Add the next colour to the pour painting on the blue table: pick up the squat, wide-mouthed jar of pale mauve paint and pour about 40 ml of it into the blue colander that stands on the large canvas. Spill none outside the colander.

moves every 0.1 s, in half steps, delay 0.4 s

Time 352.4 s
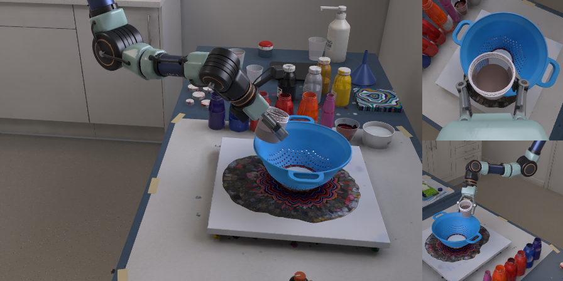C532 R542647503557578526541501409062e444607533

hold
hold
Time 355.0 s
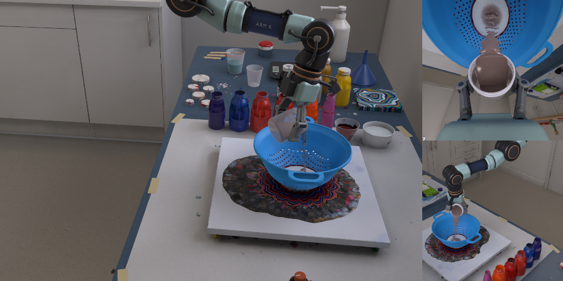C532 R547645498475596489541500409062e490572528

R500498500499500502500
hold
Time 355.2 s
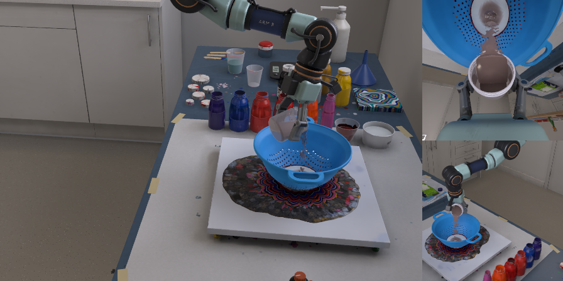C532 R547645498474596488541500409062e492570528

R503500499
R502504501503500493500
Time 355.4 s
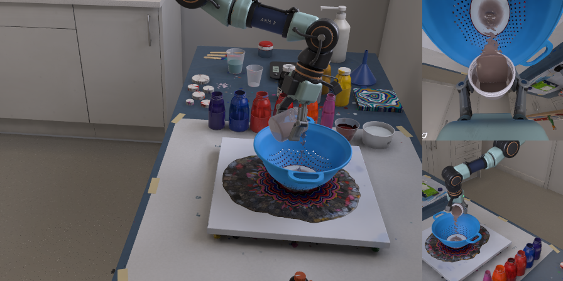C532 R547645498473595488541500409062e493567528

R500506500508500484500
R492514499511500476500
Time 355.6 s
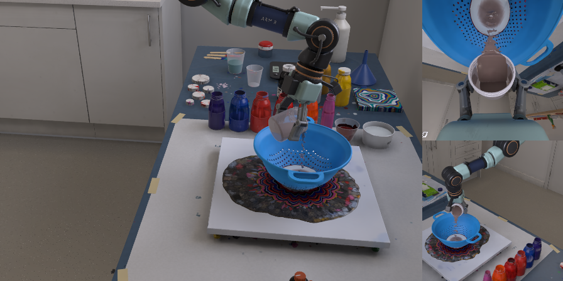C532 R547645498472595488541500409062e494566527

R497514497514500469500
R497516501514500467500
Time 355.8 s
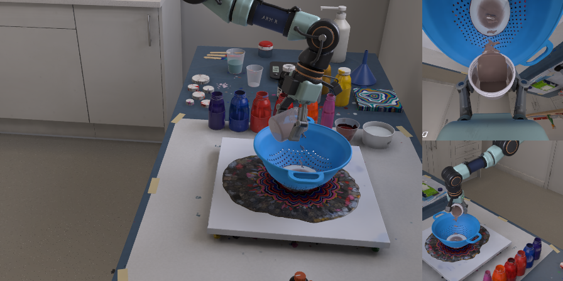C532 R547645498473595488541500409062e494564527

R500514500514500467500
R500514500516500468500
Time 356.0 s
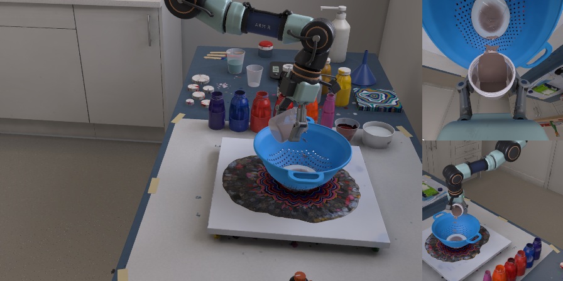C532 R547645498480598491541500409061e489573528

R500514500516500468500
R502512501514500467500
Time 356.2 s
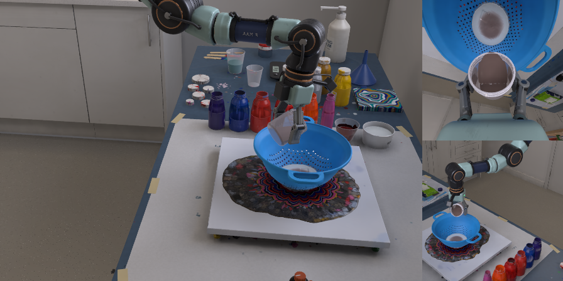C532 R547647498492600496541500409061e482582528

R503508503514500467500
R504502501514500467500
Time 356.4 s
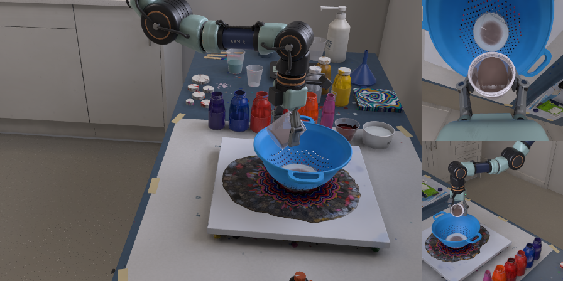C532 R547648498504600502541500409061e476588527

R506498502514500467500
R506494502514500467500
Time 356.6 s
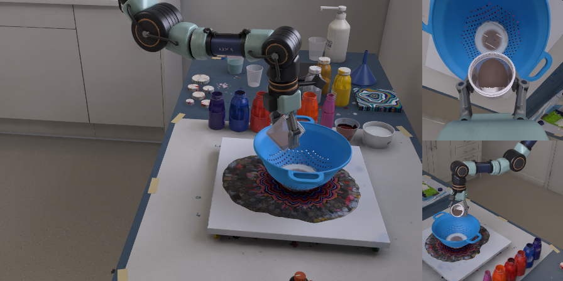C532 R547650498516598508541500409061e470593527

R506490502514500467500
R507488503514500467500
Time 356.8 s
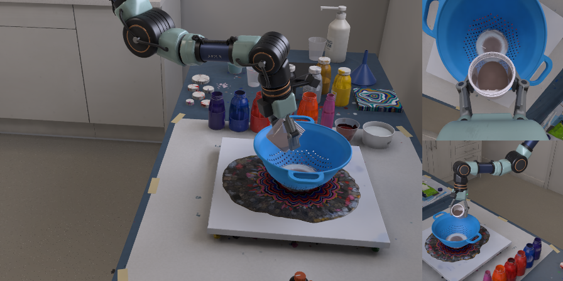C532 R547651498528595513541500409061e465596527

R509486505514500467500
R509484505515500465500
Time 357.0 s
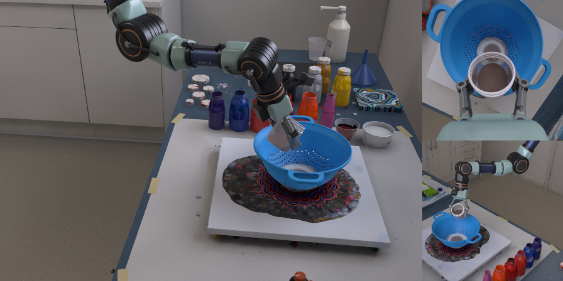C532 R548650498539590518541500409061e460599527

R509484503515500465500
R509486503516500468500
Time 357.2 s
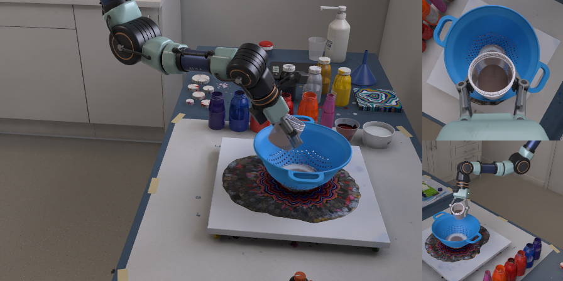C532 R549649499550584522541500409061e456601527

R509486503516500470500
R507490503512500474500
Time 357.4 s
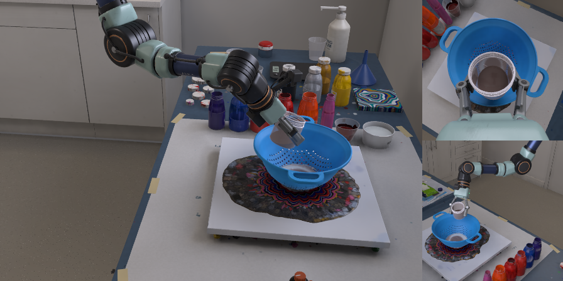C532 R550647499560576527541500409061e453603528

R506494502507500481500
R504496501504500489500
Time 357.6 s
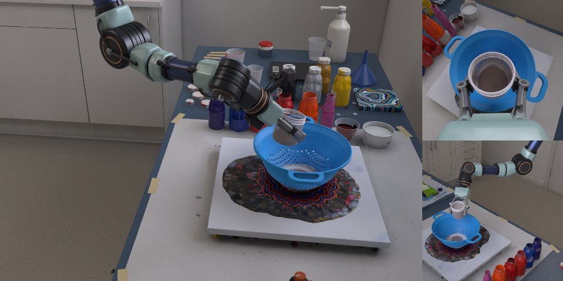C532 R551646500569566531541500409061e450604528

hold
hold
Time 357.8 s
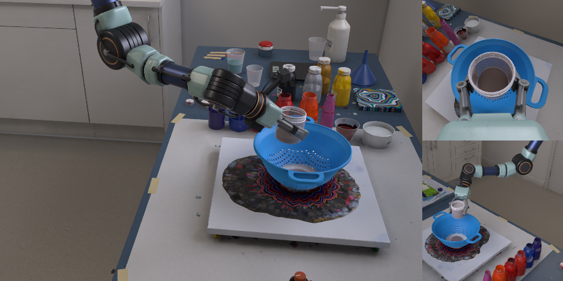C532 R552644500575556534541500409061e449605528

hold
hold
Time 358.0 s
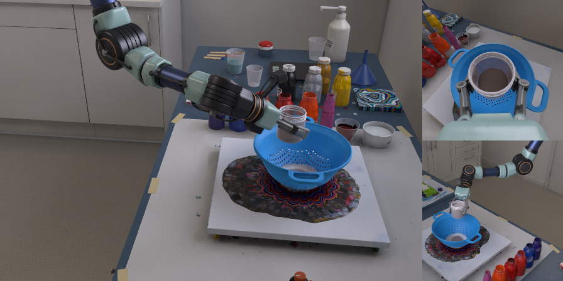C532 R552644500579551535541500409061e448605528

hold
hold
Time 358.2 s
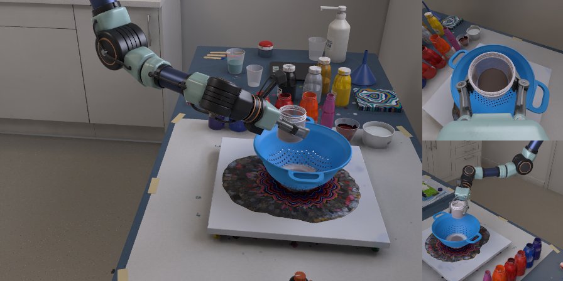C532 R552644500579550536541500409061e448605528

R490498505
R479498511
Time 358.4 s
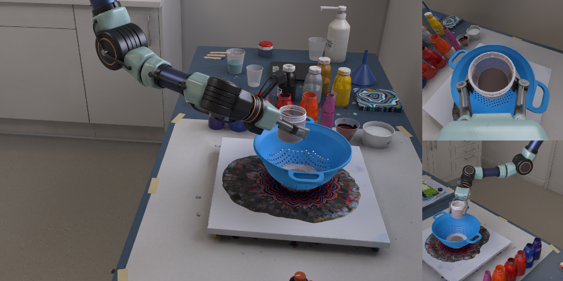C532 R552644500579550536541500409061e448605528

R459500523
R443498532
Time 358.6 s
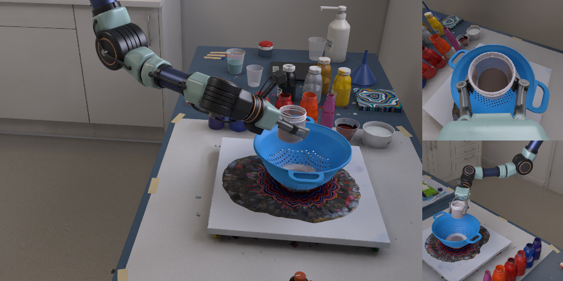C532 R552644500579550536541500409061e448605528

R426502543
R420506547
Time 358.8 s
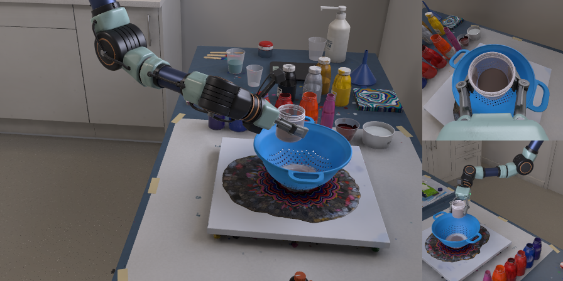C532 R551643501579550536541500409061e447606528

R417512550
R417516550
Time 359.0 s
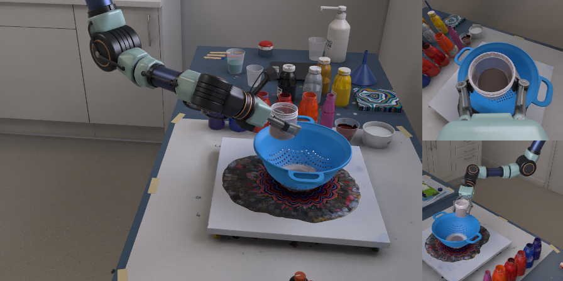C532 R546643504579550535541500409061e443608531

R420522547
R421528545
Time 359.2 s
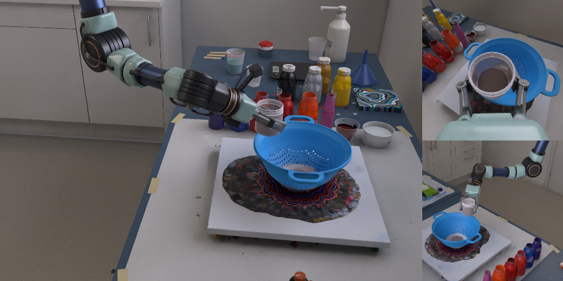C532 R537643508579550535541500409061e436610537

R419538546
R424544544
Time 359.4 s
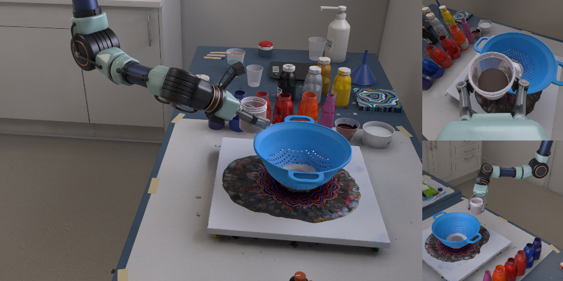C532 R528645514579550535541500409061e428613543

R431550541
R434560539
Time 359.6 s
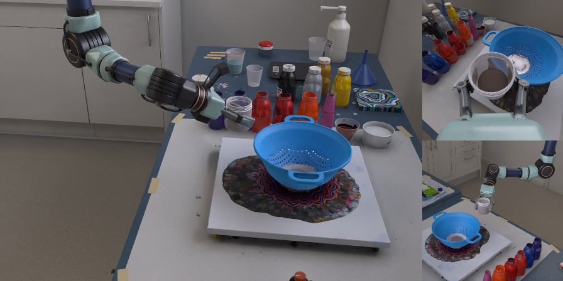C532 R519647519579550535541500409061e420613550

R440568535
R448574532
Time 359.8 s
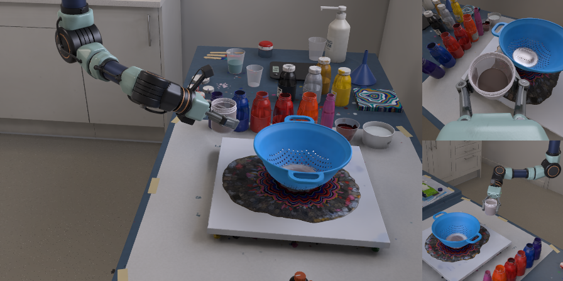C532 R510651524579550535541500409061e414613557

R457580524
R467580520
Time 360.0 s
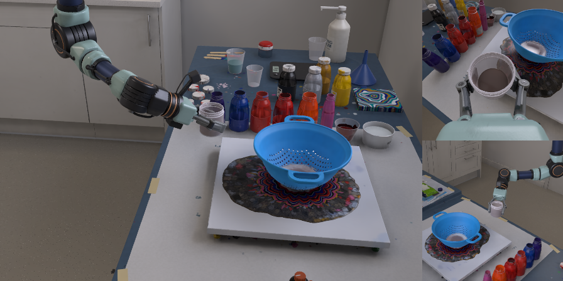C532 R503657528579550536541500409061e409612563

R475574514
R485566507
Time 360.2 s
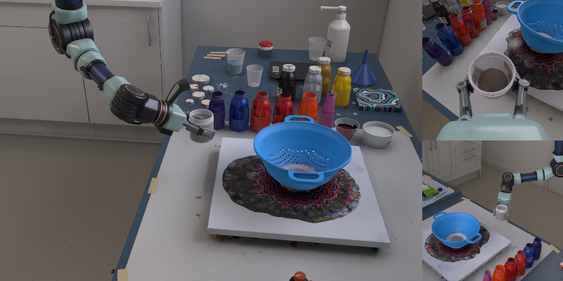C532 R496665532579549536541500409061e406611567

R492554504
R495542502
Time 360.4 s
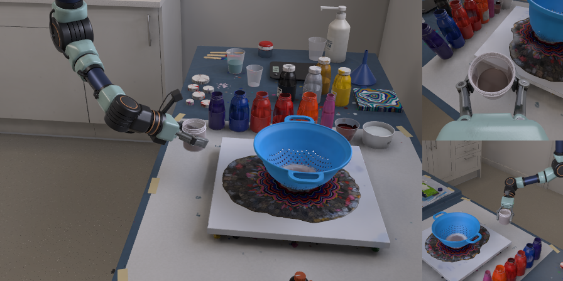C532 R492674534579549536541500409061e406611569

R497530501
R498518499
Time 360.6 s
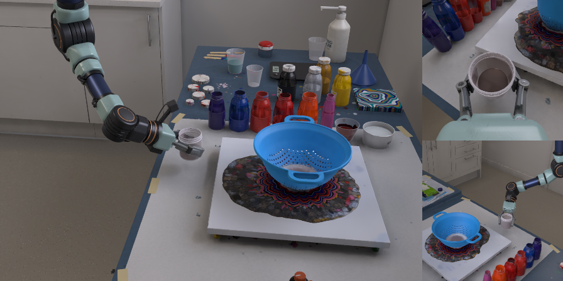C532 R490682536579549536541500409061e407611568

hold
hold
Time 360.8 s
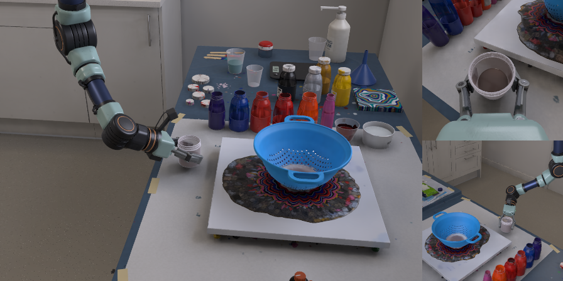C532 R489688536579549536541500409061e409612566

hold
hold
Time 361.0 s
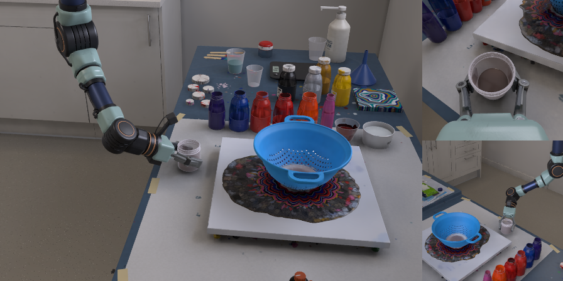C532 R489691536579550536541500409061e410612564

R500500500500500500524
hold
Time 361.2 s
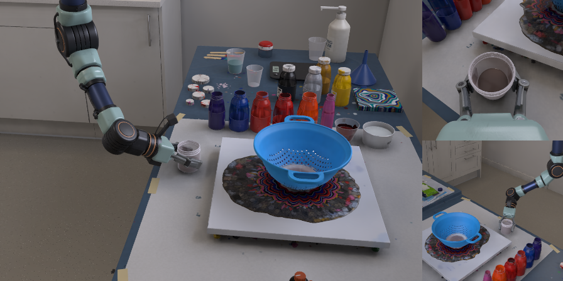C532 R489691536579550536541500409061e411612564

hold
hold
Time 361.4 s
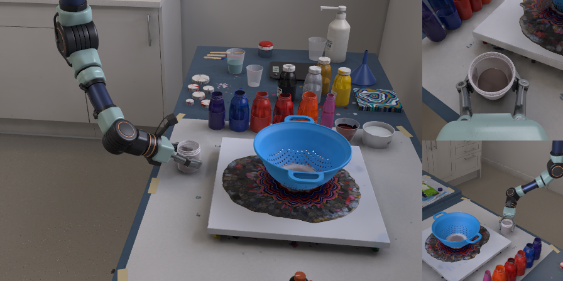C532 R489691536579550536541500409061e411612564

hold
hold
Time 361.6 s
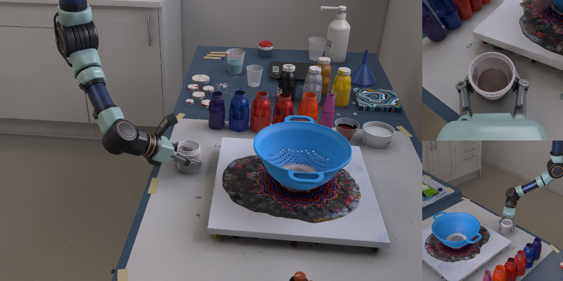C532 R489691536579550536541500409064e411612564

hold
R493494495
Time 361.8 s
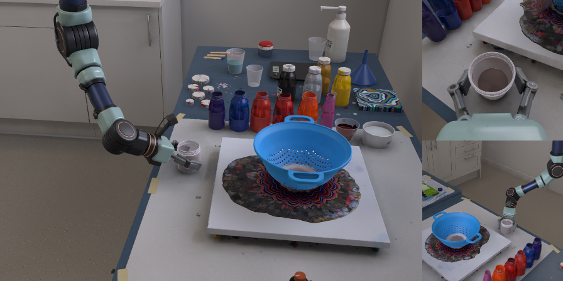C532 R489691536579550536541500409085e411612564

R480486490
R463474484
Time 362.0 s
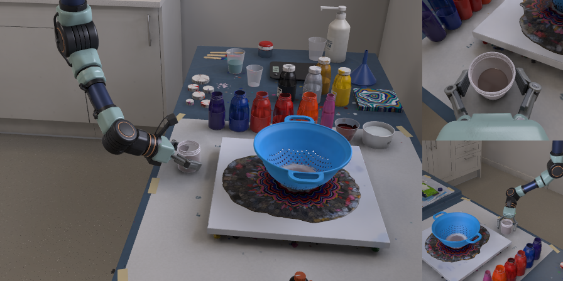C532 R489691536579550536541500409086e411612564

R452460480
R449450477
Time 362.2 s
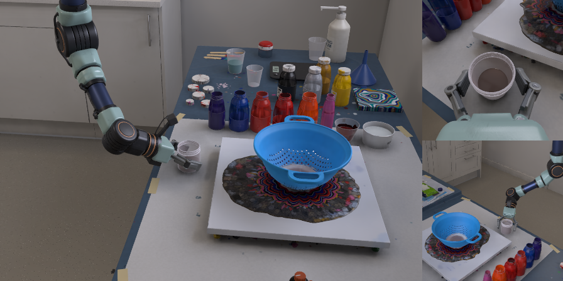C532 R489691536579550536541500409086e411612564

R451444477
R456440481
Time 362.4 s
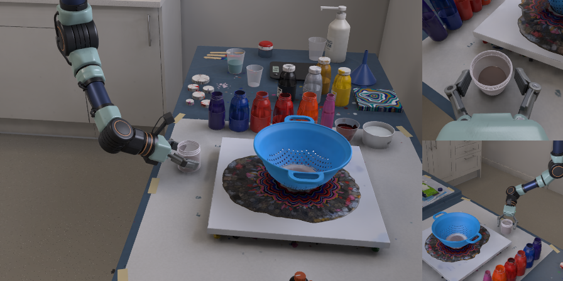C532 R486689535579550535541500409086e411612565

R461442483
R473456488
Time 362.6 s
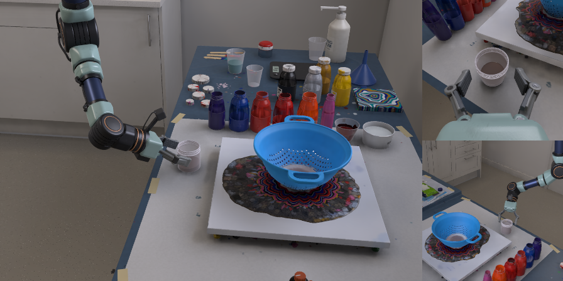C532 R480684532579550535541500409086e411611569

R483472494
R494486498
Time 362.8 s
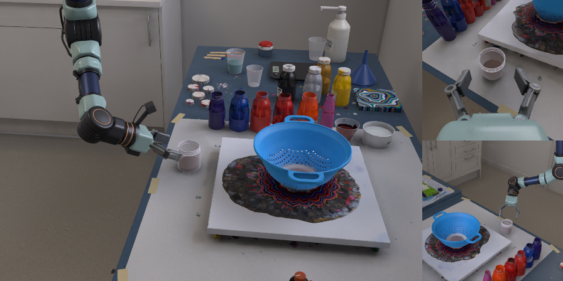C532 R475677529579550535541500409086e413610573

hold
R500500500
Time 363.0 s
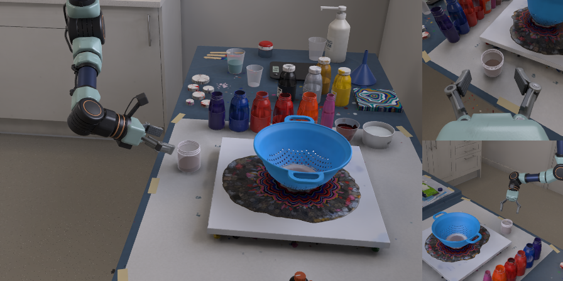C532 R471671528579550535540500409086e415610576

hold
hold
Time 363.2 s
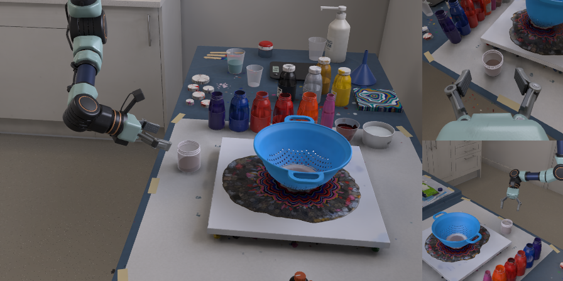C532 R469669527579550535541500409086e416610577

hold
hold
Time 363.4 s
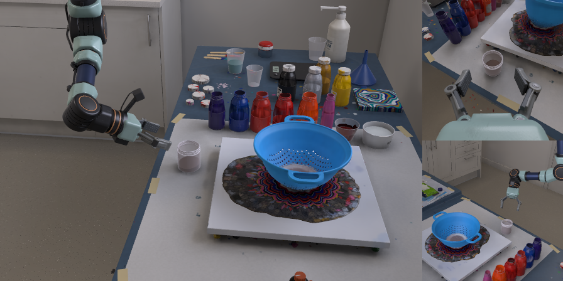C532 R469669527579550535541500409086e416610577

hold
hold
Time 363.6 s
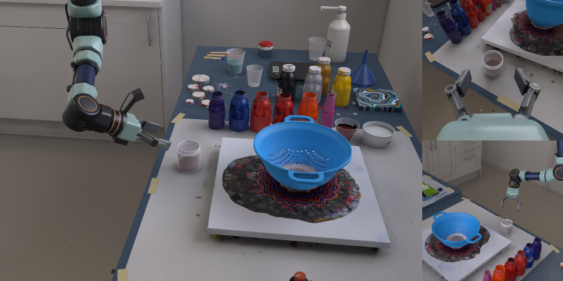C532 R469669527579550536541500409086e416610577

hold
hold
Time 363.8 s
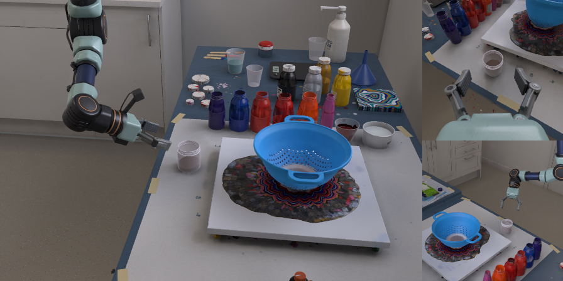C532 R469669527579550536541500409086e416610577

hold
hold
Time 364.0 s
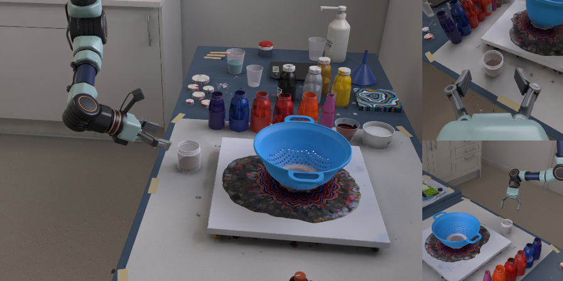C532 R469669527579550536541500409086e416610577

hold
hold
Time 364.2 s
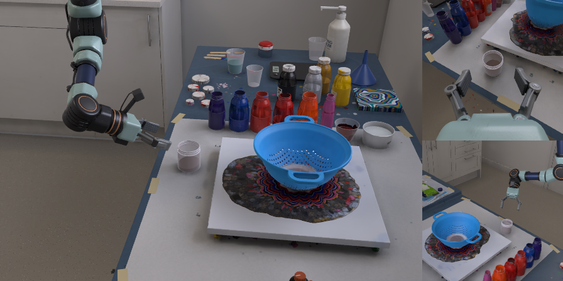C532 R469669527579550536541500409086e416610577

hold
hold
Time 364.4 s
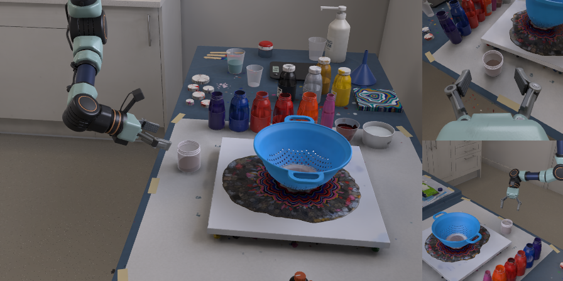C532 R469669527579550536541500409086e416610577

hold
hold
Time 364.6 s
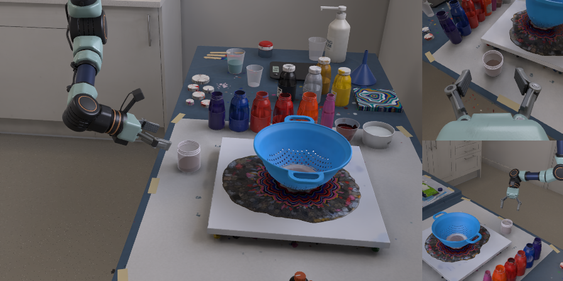C532 R469669527579550536541500409086e416610577

hold
hold
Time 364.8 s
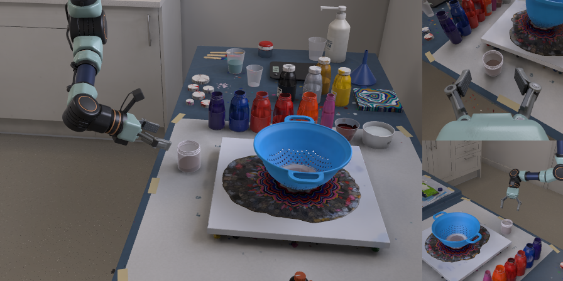C532 R469669527579550536541500409086e416610577

done
